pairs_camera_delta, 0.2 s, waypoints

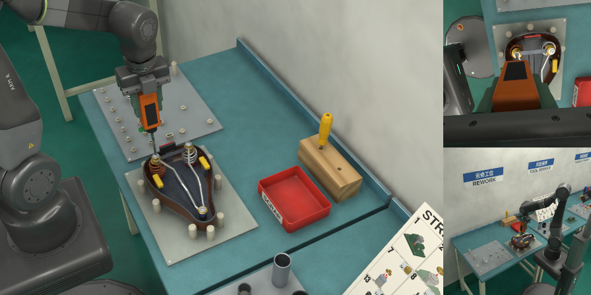R -172 -92 1109, 1 69 72, 90 -33 30, 42. Base. Camera 1002, -1 -70 -72

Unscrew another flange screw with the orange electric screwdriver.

position x=+0 y=-10 z=-10 rotation rx=+0.1 ry=+0.1 rz=-0.1 grip=-10 | base forward=+0 left=+0 turn_left=+0.0
